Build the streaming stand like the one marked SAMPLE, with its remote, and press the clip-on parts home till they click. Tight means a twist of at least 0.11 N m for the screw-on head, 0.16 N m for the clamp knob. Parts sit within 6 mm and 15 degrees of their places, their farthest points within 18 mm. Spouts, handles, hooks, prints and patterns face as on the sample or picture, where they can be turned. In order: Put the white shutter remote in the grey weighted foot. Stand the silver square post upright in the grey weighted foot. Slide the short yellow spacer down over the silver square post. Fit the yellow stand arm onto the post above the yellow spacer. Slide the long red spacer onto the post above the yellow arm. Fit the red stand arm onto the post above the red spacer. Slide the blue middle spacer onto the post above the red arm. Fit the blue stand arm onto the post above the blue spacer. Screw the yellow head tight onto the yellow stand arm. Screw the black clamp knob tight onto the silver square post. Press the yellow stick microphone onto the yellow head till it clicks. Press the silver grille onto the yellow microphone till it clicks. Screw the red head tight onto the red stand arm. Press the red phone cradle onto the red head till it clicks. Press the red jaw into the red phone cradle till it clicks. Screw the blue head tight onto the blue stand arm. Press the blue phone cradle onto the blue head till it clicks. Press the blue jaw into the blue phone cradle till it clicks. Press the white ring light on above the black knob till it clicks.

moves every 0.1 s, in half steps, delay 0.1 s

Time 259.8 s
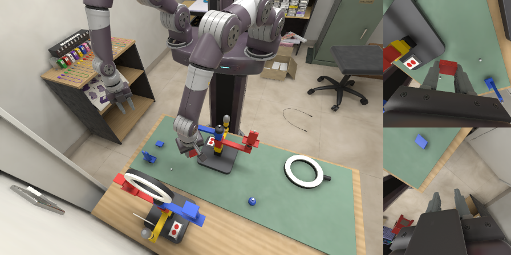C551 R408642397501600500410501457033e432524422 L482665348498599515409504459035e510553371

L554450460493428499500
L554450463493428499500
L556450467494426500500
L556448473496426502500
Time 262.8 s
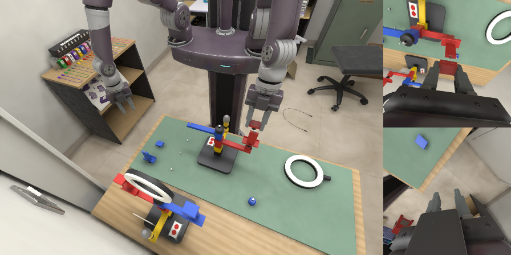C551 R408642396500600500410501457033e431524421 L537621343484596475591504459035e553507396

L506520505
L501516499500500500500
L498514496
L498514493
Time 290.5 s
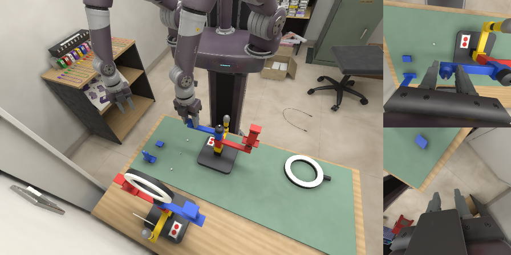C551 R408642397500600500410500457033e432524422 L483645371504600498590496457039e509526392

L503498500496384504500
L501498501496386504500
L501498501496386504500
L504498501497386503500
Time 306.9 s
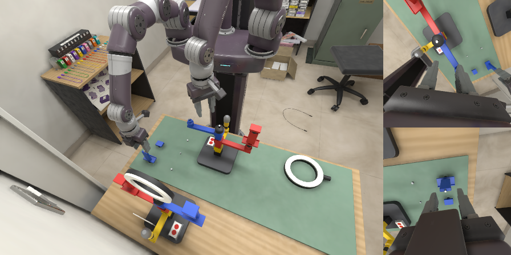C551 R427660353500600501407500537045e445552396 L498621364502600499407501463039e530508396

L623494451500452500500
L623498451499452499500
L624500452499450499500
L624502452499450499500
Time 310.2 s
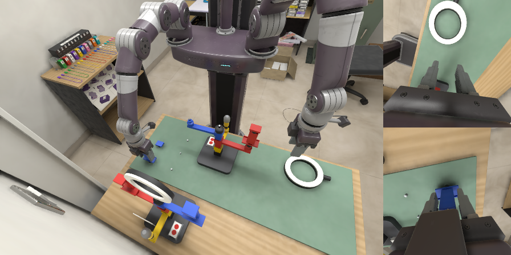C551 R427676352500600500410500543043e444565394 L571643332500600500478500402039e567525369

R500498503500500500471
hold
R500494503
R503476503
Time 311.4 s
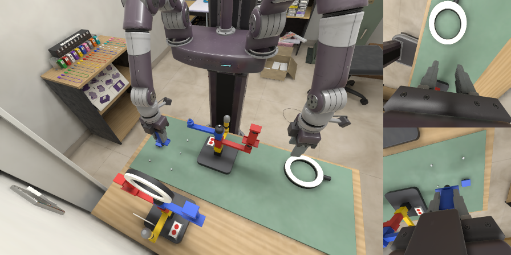C551 R452647358500600498411502545029e458536400 L571643332500600500478500402039e567525369

R594402525501500496500
R593404524
R587412524501498496500
R569430520
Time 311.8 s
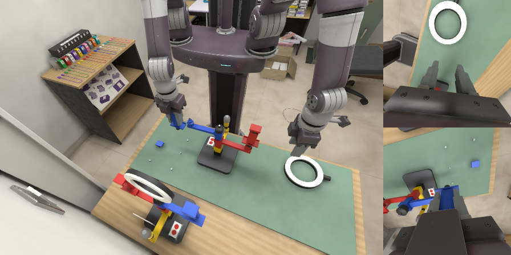C551 R471627363502600497411503545029e470520410 L571643332500600500478500402039e567525369

R547450514
R523474508
hold
hold
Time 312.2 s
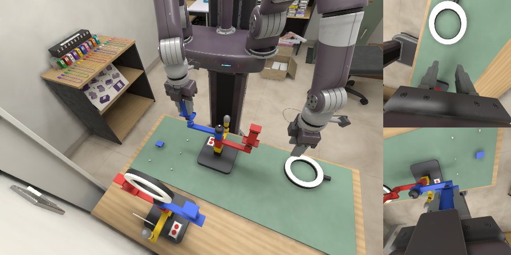C551 R480619365503600498411504545029e475513416 L571643332500600500478500402039e566525369

hold
R502502516499498499500
R505508527500496497500
R505516530
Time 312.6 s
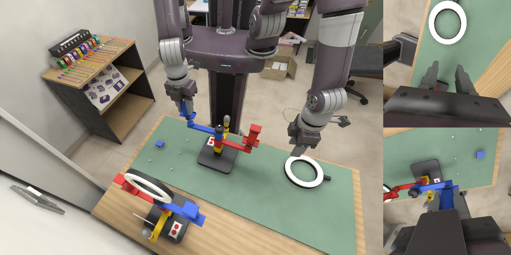C551 R480619366504600498410504544029e475513416 L571643332500600500478500402039e566525369

R504518523500498497500
R502518513
R499516504
R496516499
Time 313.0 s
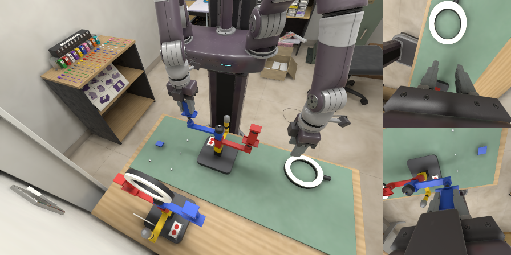C551 R481623370505600498410505543029e475513417 L571643332500600500478500402039e567525369

R496514499
R497514503499500499500
R499514504497500497500
R497514506497500494500
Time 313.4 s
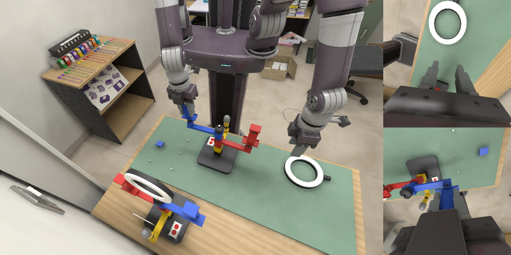C551 R481627369506600498410506542029e475515415 L571643332500600500478500402039e567525369

R495512506497500494500
R496508504497500494500
hold
hold
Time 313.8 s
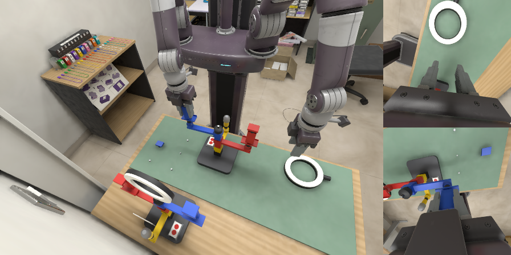C551 R480629370509599496410510542029e474516414 L571643332500600500478500402039e566525369

hold
R499508504498500496500
R496514504497500492500
R495520506497500489500
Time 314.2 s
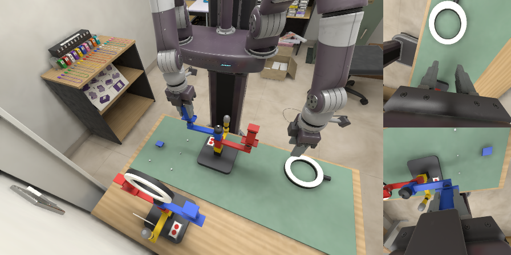C551 R479629370511599495410512542029e473516414 L571643332500600500478500402039e567525369

R497524506498500490500e485512483 Le499500501
R499526504497500492500e487514485
R500528506497500492500e488516483
R503524506498500493500
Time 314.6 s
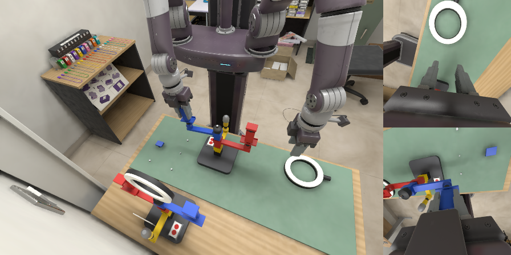C551 R478632370517598492411519542029e470517413 L571643333500600500478500402039e566525369

hold
hold
hold
R510508501504500504500
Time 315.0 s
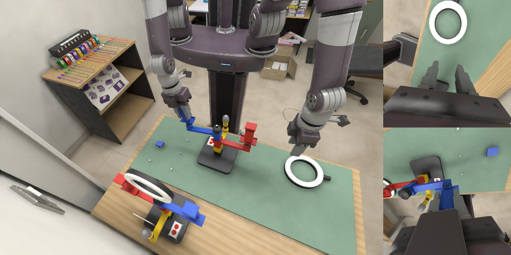C551 R477632370518598491411520541029e469517412 L571643333500600500478500402039e566525369

R513496498507500510500
R516486498509500514500
R516482498509500514500
R516480498509500514500 L500498503
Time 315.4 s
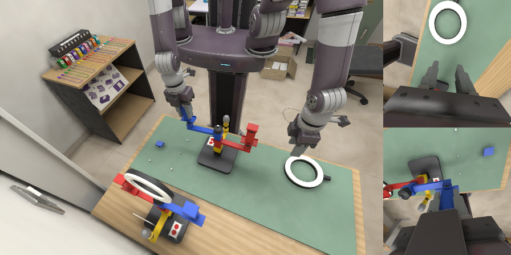C551 R479630370511599495410512542029e472516413 L571643332500600500478500402039e566525369

R514480497508500515511
R508486500
hold
hold
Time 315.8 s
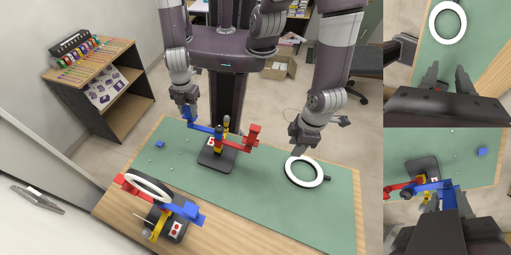C551 R482627369503600499410503543040e477515413 L571643332500600500478500402039e567525369

R497496503
R499478504
R499456504
R497442500
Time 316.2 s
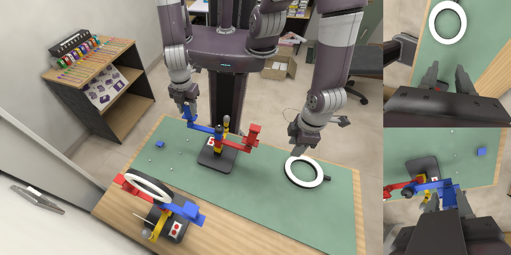C551 R481624369503600499410503543040e476514414 L571643332500600500478500402039e566525369

R491442495
R481470482
R468510470501500501511
R455550452
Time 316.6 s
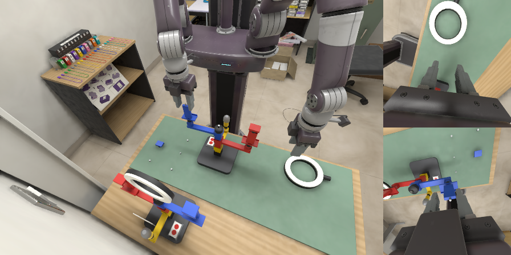C551 R479615366503600499410503543041e475510418 L571643333500600500478500402039e566525369

R446574438
R438588434499498501500
R436592437499496501500
R433598454499494501500
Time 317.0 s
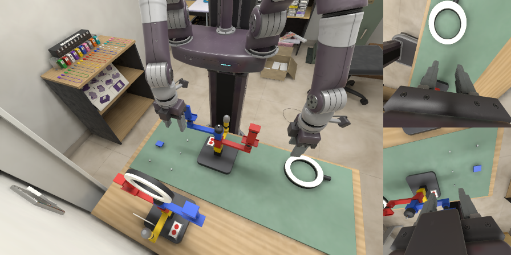C551 R467631353502600500409502542051e470523405 L571643332500600500478500402039e566525369

R431604477
R431606509497496503500
R435604537497496503500
R438598563
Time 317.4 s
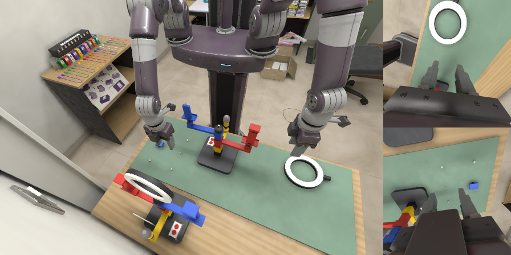C551 R454652350501600501408501539051e462541395 L571643332500600500478500402039e566525369

R443594578
R447588582
R453580577
R462564561
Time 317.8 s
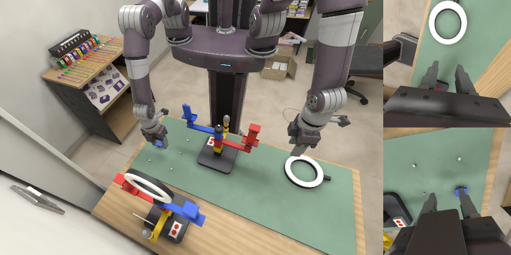C551 R442671365501600500408501538051e452551395 L571643332500600500478500402039e567525369

R474544542
R487520523
hold
R500498503
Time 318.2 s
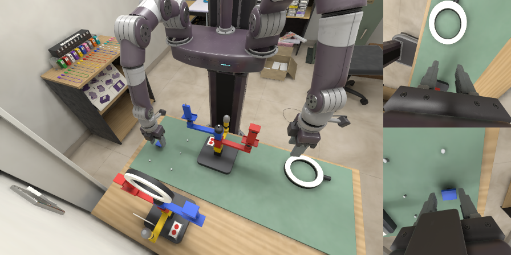C551 R437679372501600500408501538051e446557396 L571643332500600500478500402039e567525369

hold
R499502501500502500500
R496512504501506501500
R496524507500510503500
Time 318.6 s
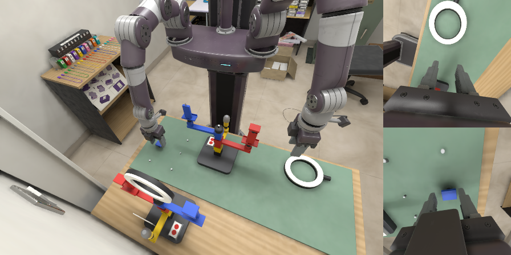C551 R437680372500600500408500539051e446557396 L571643332500600500478500402039e567525369

R496528507
R499524504
R500516503500502500500
R501506501500502500460
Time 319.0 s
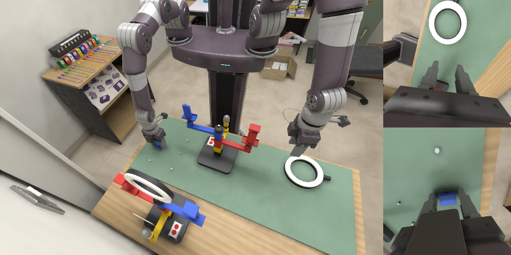C551 R437685372499600500410499543051e446562395 L571643332500600500478500402039e567525369

R499500501500500500460
R499498501500500500460
R499498501500500500490
R500496503500500500490
R500478503497500500490
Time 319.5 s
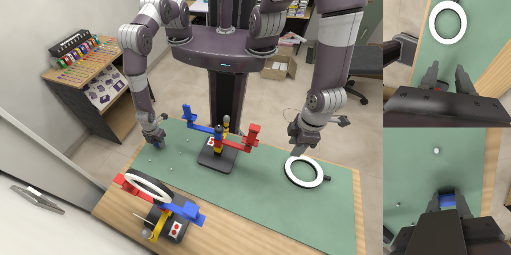C551 R437686372499600501410499543035e446563395 L571643332500600500478500402039e567525369

R504454504
R514422508500502500500
R526400516501504499500
R535386519500506497500
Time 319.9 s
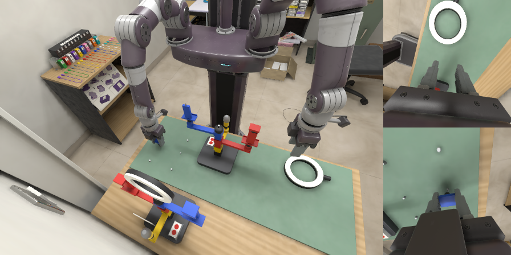C551 R438677373499600499410500544035e447554396 L571643332500600500478500402039e567525369

R539380520500506497500
R537378521500506497500
R537378521
R537378521500504497500
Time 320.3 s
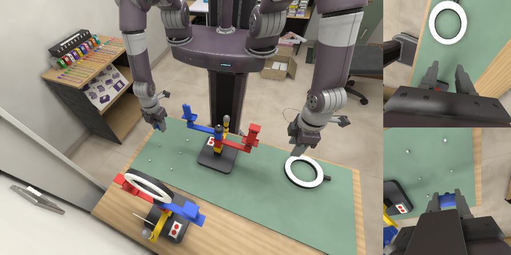C551 R446653376500600498412501547035e454532404 L571643332500600500478500402039e567525369

R539380520500504497500
R543380518501504496500
R547382511
R561394491501498496500
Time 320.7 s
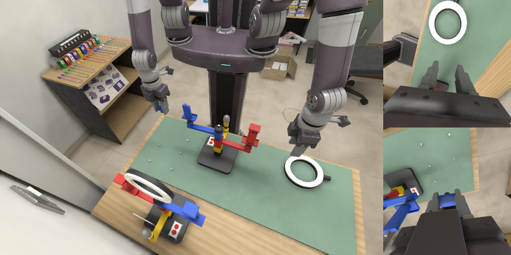C551 R454628380501600497413503550035e462512419 L571643332500600500478500402039e567525369

R574412468500494497500
R580440446500490497500
R580466435501488496500
R565486443
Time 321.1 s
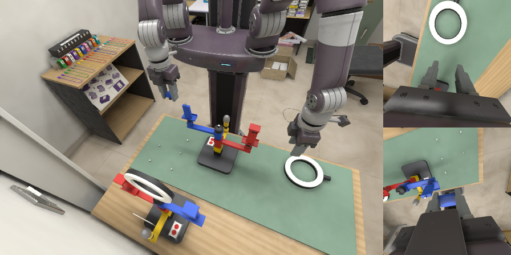C551 R468610375502600497412504547035e470505427 L571643332500600500478500402039e566525369

R545496460500494497500
R523500481
hold
hold
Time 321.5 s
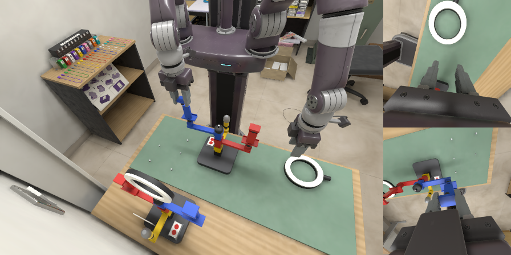C551 R478608365504600498410504543035e474508421 L571643332500600500478500402039e566525369

hold
R502502516497500500500e501504517 Le499506507
R507506528496500499500
R508510535496500499500
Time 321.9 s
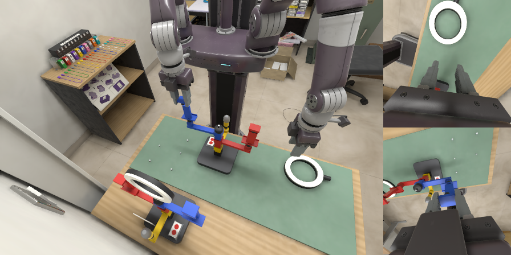C551 R478609366504600497410505542035e474508422 L571643332500600500478500402039e566525369

R507512528497500497500
R502516516499500499500
R497516503
R494516497
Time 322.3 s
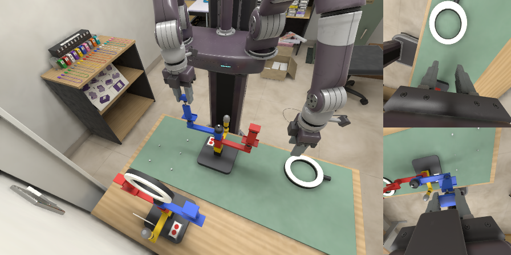C551 R480611371506600495410507542035e474508425 L571643333500600500478500402039e566525370

R496516499
R494516503497500497500
R495516506496500496500
R495510509
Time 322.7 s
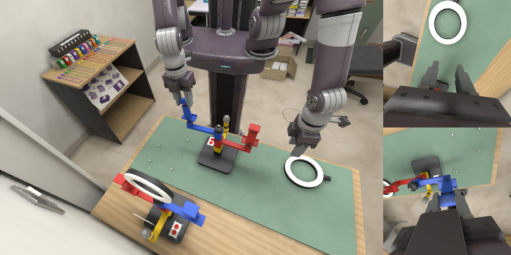C551 R479615370506600495410508542035e474509423 L571643332500600500478500402039e566525370

hold
hold
hold
R496508504498500496500
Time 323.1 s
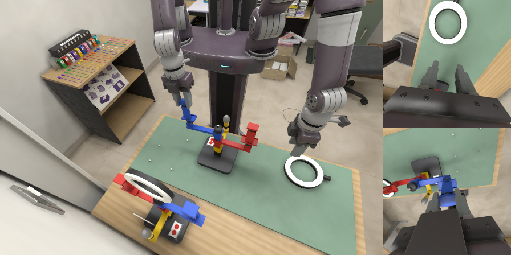C551 R479617371507600493410509542035e473509423 L571643332500600500478500402039e566525370

R492516506495500490500
R490520507497500489500
R490524507497500489500
R493526507497500492500
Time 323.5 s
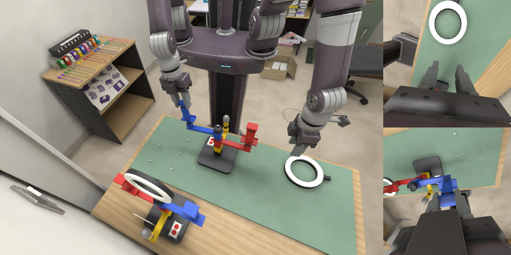C551 R477618371512599491410515542035e471510423 L571643332500600500478500402039e566525370

R495528506497500492500
R497526506
hold
hold
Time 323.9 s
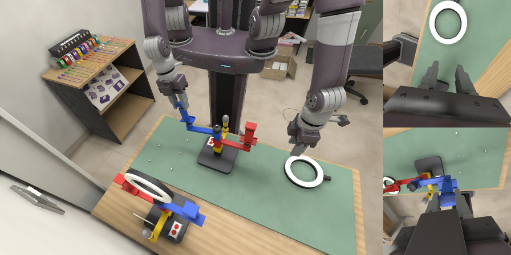C551 R475620372517598489411521541035e469511422 L571643333500600500478500402039e566526370

hold
R510506501503500506500 L503506500492490500500
R516494498506500511500 L504516498482482499500
R521484495508500515500 L508528500472470498500
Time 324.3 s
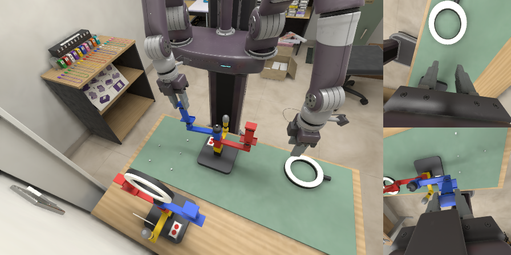C551 R476620372515598490411518542035e469511422 L572644332500600496483496402039e567526370

R521480495508500515500 L513538501462460500500
R520478494508500515500e517498499 L514542502453454503500e511524491
R517480494508500515512e521500495 L514544502451452506500
R511486497 L513544501449452510500
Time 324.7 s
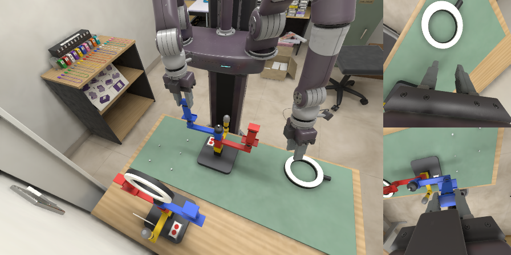C551 R480615370504600495410506542035e474510423 L574652332505595470511470405039e568529370

R503490500 L516544504449452513500
R496478504 L516544507450454521500
R489464509 L514546508456456530500
R468468522500496494500 L512548511467460544500
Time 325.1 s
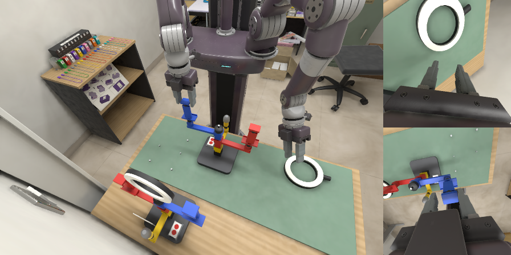C551 R480612370502600496409503542047e476509423 L578661332509581442544444430039e572542366

R443482534500492486500 L510548512479466554500
R414494548497490480500 L506548514492472561500
R393500556494490478500 L505546515501478564500
R386514560489488476500 L505542515505480562500
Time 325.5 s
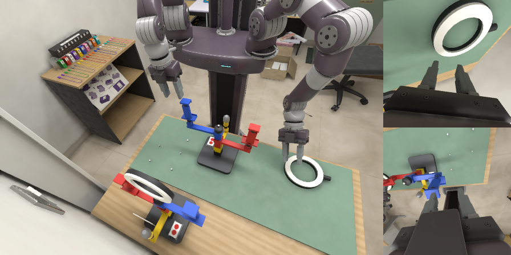C551 R467608377512599495408514537047e469505430 L579672334495574433578461451039e584558365

R393532559485486475500 L505536515506484558500
R411564548478478477500 L502528513507488545500
R432592538474470478500 L502520510507492531500
R453610524473466482500 L502510504505496515500
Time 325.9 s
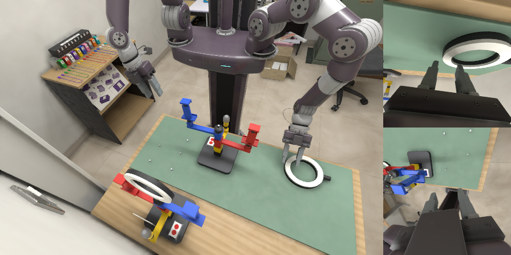C551 R447618388531594485408534522047e453508433 L580679336475571434591495459039e598567369

R471614517473468488500 L500502503
R485594510477474492500
R492566509484482496500
R497534506491492497500
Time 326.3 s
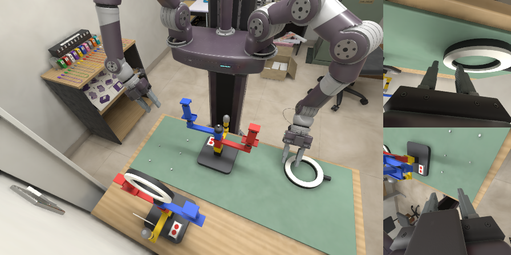C551 R441638390544587478410544496047e437524426 L580680337472571435592500460039e600569370

hold
R500500503499500501500
hold
hold
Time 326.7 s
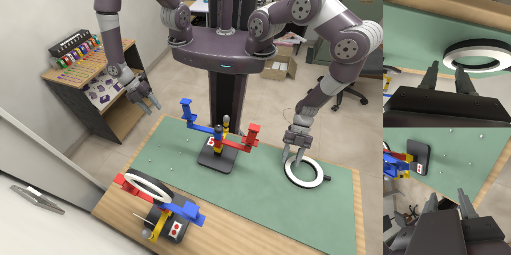C551 R441641390545586476411544492047e434528425 L580680337472571435592500460039e600569370

L499508501500506503500
L497518503502512504500
L499524504
L499522504
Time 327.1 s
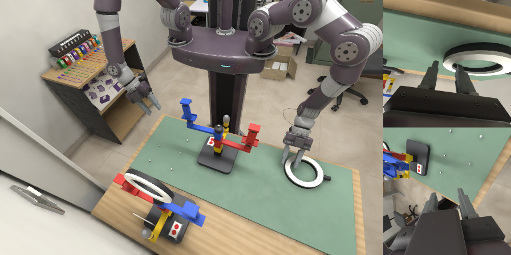C551 R441641390544586476411544492047e434528425 L579682337468571437590502456039e602571370

L499514504
R500500503 L500506503
hold
hold
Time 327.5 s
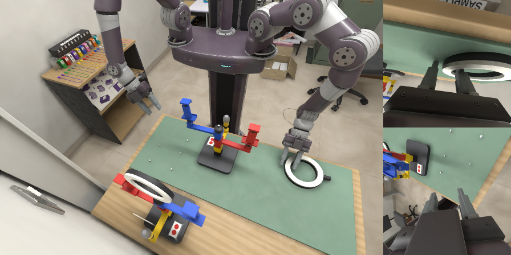C551 R441641390544586476410544492047e434528425 L579685337467571437589502455039e602574370

L499498501500500500461
L499498501
hold
hold
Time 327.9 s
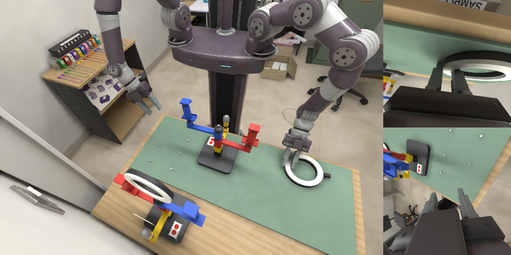C551 R441641390544586476410544492047e434528425 L579685337467571437590502456023e602574370

L500494503
L500480503
L500464503
L499448501
L499438501
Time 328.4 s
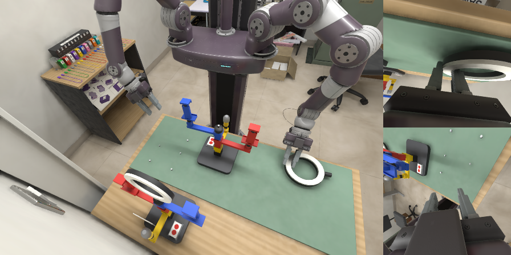C551 R441641390544586476410544492047e434528425 L580682337468571438590502456023e602571370

L497430503
L497430503
L499440501
L499454501
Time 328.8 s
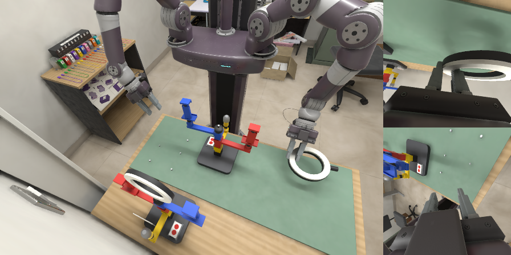C551 R441641390544586476410544493047e434528425 L579670337468571438590502456023e601557371

L500474503
L500490503
hold
hold
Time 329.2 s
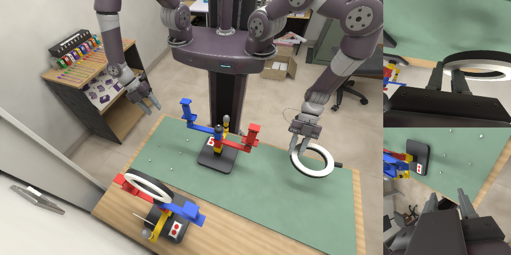C551 R441641390544586476411544492047e434528425 L579663337467571438589502455023e600552373

R500496503
R500488503e497488497 L500488503e500490500
R500472503e497474497 L500470503e499474501
R500458503e496458496 L501454501e499456499
